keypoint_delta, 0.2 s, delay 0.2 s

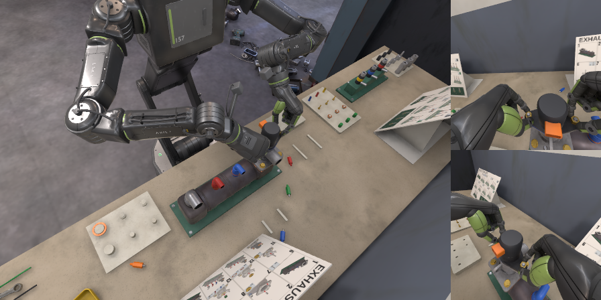R 129 609 395, 19 90 40, 90 1 -44, 2, tips 15 34 124, 16 60 125, 6 43 73, -10 40 65, -22 39 59. L 209 608 458, -19 90 -39, -89 1 45, 2, tips 15 -35 124, 16 -59 125, 6 -44 68, -10 -40 60, -22 -40 55. Base. Camera 821, 5 85 53, 100 -6 0

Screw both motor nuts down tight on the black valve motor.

R475501525557501461534502449t502507498i501494498m500500496r500500496l501501496 L525503475464500555441500544t501493498i501506498m500500497r500499498l500499498 B500500500
